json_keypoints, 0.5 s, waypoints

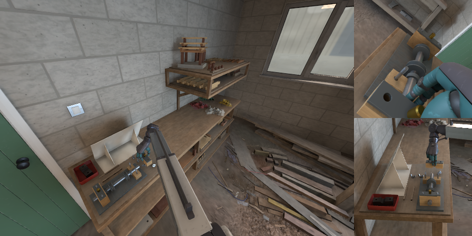R 686 -100 931, 0 0 -100, -8 100 0, 39, tips 15 16 122, 24 69 123, 6 69 123, -8 28 65, -17 31 56. Base. Camera 25 114 1685, 66 -53 -53, -62 -78 0
{"arm": {"points": [686.7, -99.3, 1051.0, 688.7, -129.0, 931.2, 684.2, -70.5, 930.9], "thumb": [15.4, 15.7, 122.0], "index": [23.7, 69.3, 122.9], "middle": [6.4, 69.3, 123.1], "ring": [-8.2, 28.3, 64.6], "little": [-16.7, 31.4, 56.0]}, "base": [0.0, 0.0, 0.000]}

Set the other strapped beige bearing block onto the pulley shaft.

{"arm": {"points": [685.0, 1.0, 1077.2, 688.6, -20.0, 957.0, 680.7, 23.8, 957.3], "thumb": [17.2, 38.7, 116.8], "index": [22.5, 58.2, 120.7], "middle": [5.3, 56.2, 118.9], "ring": [-8.3, 28.3, 62.9], "little": [-16.2, 31.4, 56.7]}, "base": [-0.1, 0.0, 0.000]}
